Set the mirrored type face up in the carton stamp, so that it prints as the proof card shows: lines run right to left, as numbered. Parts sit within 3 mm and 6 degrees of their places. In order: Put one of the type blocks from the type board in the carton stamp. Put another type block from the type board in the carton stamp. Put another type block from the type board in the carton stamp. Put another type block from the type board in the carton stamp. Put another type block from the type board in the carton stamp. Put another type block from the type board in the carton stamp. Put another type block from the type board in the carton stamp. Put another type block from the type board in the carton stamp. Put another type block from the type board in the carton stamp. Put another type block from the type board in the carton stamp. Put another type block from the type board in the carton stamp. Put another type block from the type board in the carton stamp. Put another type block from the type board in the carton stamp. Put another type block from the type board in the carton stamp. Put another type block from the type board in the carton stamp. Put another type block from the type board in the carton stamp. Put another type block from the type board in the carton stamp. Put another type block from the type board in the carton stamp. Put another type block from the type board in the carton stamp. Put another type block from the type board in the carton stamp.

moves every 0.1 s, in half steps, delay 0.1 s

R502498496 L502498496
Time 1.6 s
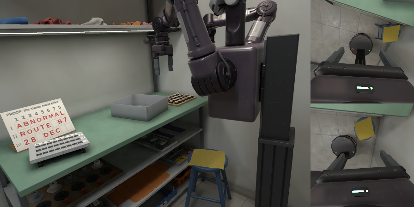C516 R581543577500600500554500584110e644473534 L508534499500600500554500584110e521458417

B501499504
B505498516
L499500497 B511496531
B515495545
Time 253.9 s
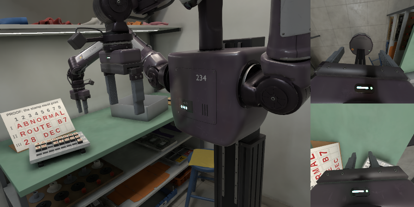C516 R390584527501600500590499457038e460487496 L481534362500600500439500579110e563458346

R488498578499466502500
R488498578502466501500
R490498575502466501500
R490498566500466500500
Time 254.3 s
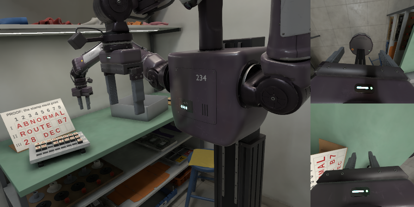C516 R387584545500600500598500482038e455496498 L481534362500600500439500579110e563458346

R494498548500466500500
R499498530501468503500
R502496514501482503500
hold
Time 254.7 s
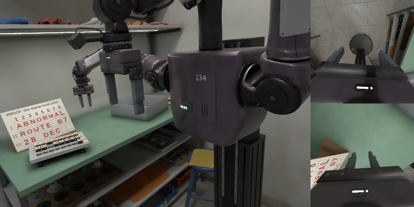C516 R385584555500600500600500507038e453502500 L481534362500600500439500579110e563458346

R503498497
R503498497500500500500
R503498499
B498498494
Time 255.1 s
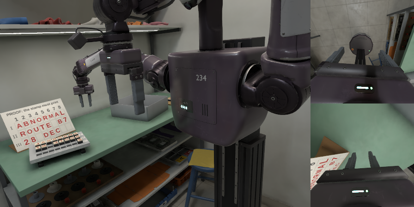C516 R385584555500600500600500508038e452503500 L481534362500600500439500579110e563458346

B495496484
B491494473
B487491463
B483489453
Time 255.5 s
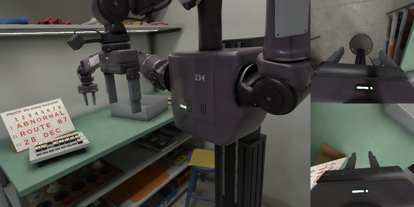C516 R394584567500600500600500501038e460503512 L478534370500600500444500583110e559458350

B480487445
B478486437
B476485432
B475484428
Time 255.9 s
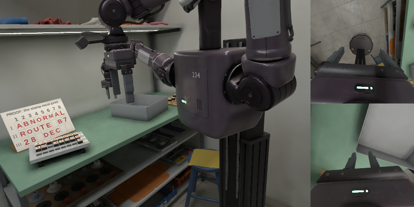C516 R428584605500600500599500483038e484503539 L475534395500600500460500592110e550458361

B474483425
B473483423
B473484425
B474484427
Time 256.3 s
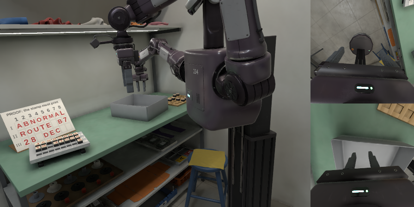C516 R479584642500600500592500461038e519503565 L476534427500600500482500598110e541458377

B476485430
B478486435
L500500496 B480487442
B483488451
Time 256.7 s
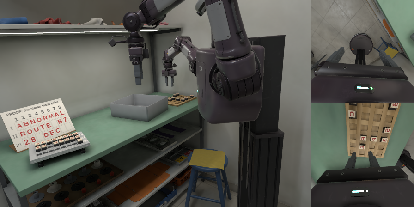C516 R538584666500600500580500441038e553502580 L485534457500600500505500600110e537458392

B486490460
B490493470
B493496480
B497498491
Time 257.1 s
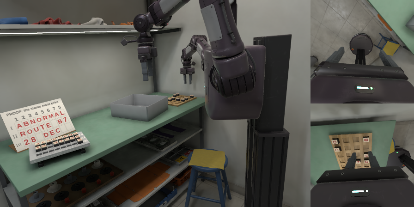C516 R563584672500600499574500433038e571502585 L491534469500600500515500599110e536458399

hold
hold
hold
hold
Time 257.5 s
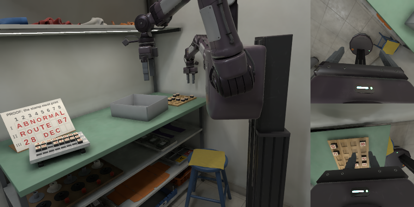C516 R565584672500600500574500433038e571503585 L491534469500600500515500599110e536458399

hold
hold
hold
hold
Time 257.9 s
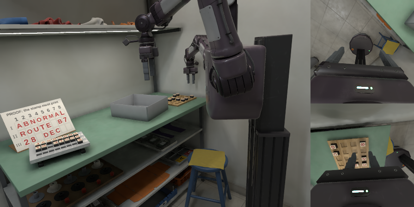C516 R565584672500600500574500433038e571503585 L491534470500600500516500599110e536458399

R504522495
R506550496
R506576496500502500500
R503590497
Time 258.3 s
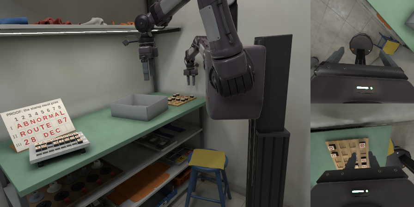C516 R566592672500600500574500433038e572508587 L491534470500600500516500599110e536458399

R503584497
R502566496
R500544496
R502524495
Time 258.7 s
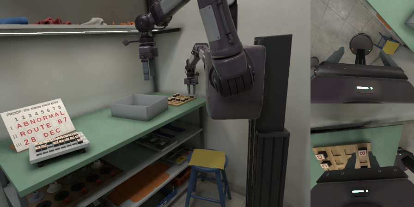C516 R566609672500600499573499432038e571517589 L491534470500600500516500599110e536458399

R502508495
hold
hold
R502496496502500501482
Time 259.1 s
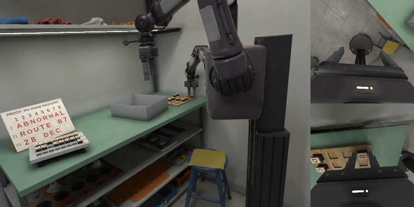C516 R566612672500600500573500432038e571518590 L491534470500600500516500599110e536458399

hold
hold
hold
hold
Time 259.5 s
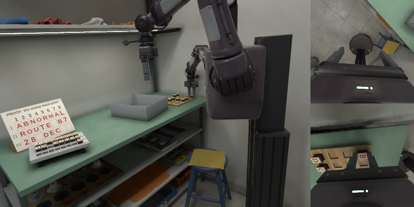C516 R566612672500600500573500432026e572518589 L491534470500600500516500599110e536458399

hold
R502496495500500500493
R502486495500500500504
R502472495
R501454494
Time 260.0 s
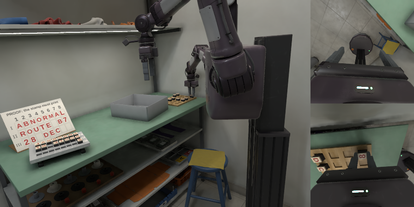C516 R566609672500600500573500432026e572516589 L491534470500600500516500599110e536458399

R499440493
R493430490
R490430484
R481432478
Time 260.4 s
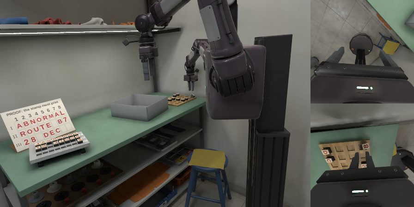C516 R564595671500600500573500432020e571506586 L491534470500600500516500599110e536458399

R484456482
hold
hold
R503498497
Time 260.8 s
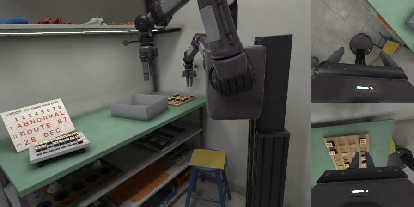C516 R562590669500600500573500432020e571501585 L491534470500600500516500599110e536458400

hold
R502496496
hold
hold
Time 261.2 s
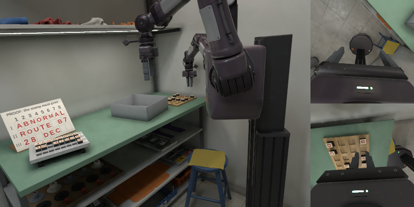C516 R562590669500600500573500432020e571501584 L491534470500600500516500599110e536458399

hold
R515510505500498500518
R525526512500496500500
R524552511500496500500
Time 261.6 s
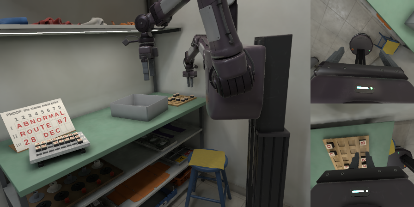C516 R565593670500600500574500433020e571504586 L491534470500600500516500599110e536458399

R515568507
R508558502
R503536497
R502514496
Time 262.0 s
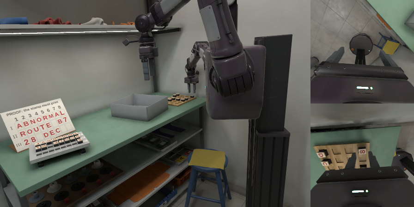C516 R567606672500600500575500434038e572513589 L491534470500600500516500599110e536458399

hold
hold
R502498495
R502502495
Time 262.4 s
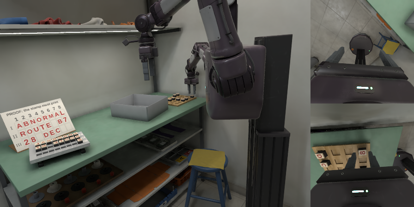C516 R567606672500600500575500434038e572514589 L491534470500600500516500599110e536458399

R502514495
R502528495
R502524495
R503512497
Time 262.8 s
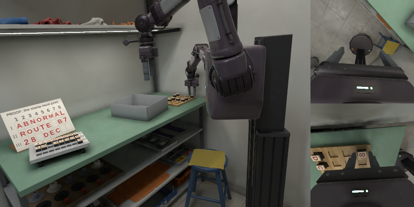C516 R567611671500600500575500434038e572517589 L491534470500600500516500599110e536458399

R502502496
hold
R501496494500498500482
hold
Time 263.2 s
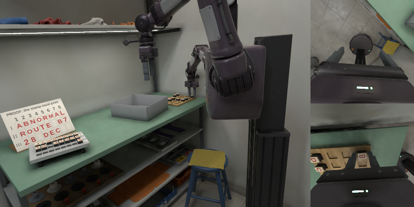C516 R567612671500600500575500434038e572517589 L491534470500600500516500599110e536458399

hold
hold
hold
hold
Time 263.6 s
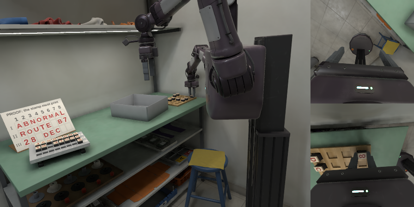C516 R567612671500600500575500434026e572518589 L491534470500600500516500599110e536458399

R502494496
R502484496500500500493
R502472496500500500504
R501454494
R500440491
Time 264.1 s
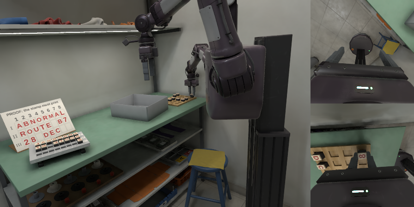C516 R566607672500600500575500434026e572514589 L491534470500600500516500599110e536458399

R494430489
R491428485
R482432481
R472440474
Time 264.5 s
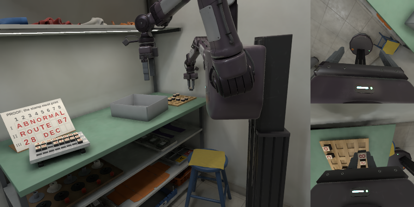C516 R564592669500600500575500434026e571502585 L491534470500600500516500599110e536458399

R463450465
R457460460500502500500
R452472456499514502500
R448482454499528502500
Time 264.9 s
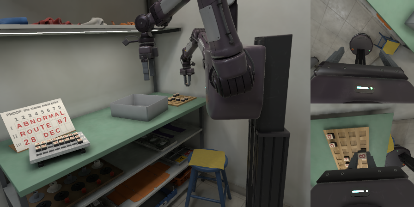C516 R554583661500600500572500431026e568491579 L491534470500600500516500599110e536458399

R447492453500532500500
R447496453500532500500e494484489
R447498453500532500500
R447498453500532500500
